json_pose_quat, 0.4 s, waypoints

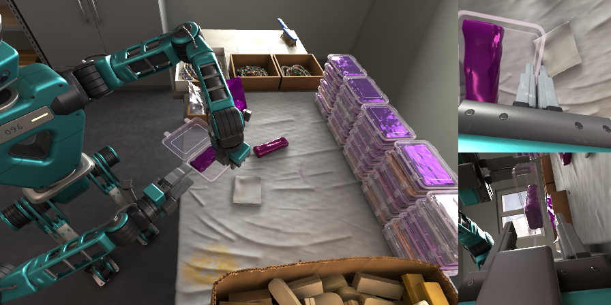R 417 229 135, 0 100 0, 0 0 -100, 59. L 488 346 143, -6 25 -97, 100 0 -6, 6. Camera 729 -5 698, -38 52 -77, 77 64 5
{"right": {"position": [0.417, 0.229, 0.135], "rotation": [0.706, -0.708, 0.001, 0.000], "gripper": 0.059}, "left": {"position": [0.488, 0.346, 0.143], "rotation": [0.108, -0.705, -0.698, -0.066], "gripper": 0.006}}

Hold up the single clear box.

{"right": {"position": [0.416, 0.286, 0.134], "rotation": [0.706, -0.708, 0.003, -0.001], "gripper": 0.053}, "left": {"position": [0.488, 0.346, 0.144], "rotation": [0.109, -0.705, -0.697, -0.065], "gripper": 0.004}}
